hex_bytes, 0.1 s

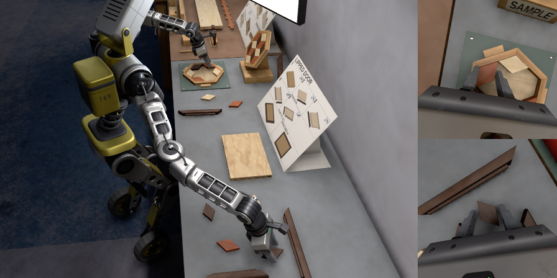R 205 1032 586, 45 89 -9, -19 0 -98, 51. L 2 1016 1665, 41 91 4, 10 0 -99, 37. Base. Camera 1897, 0 69 73, 100 0 0

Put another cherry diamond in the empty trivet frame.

800800800800800800894800800800800800800C09800800800
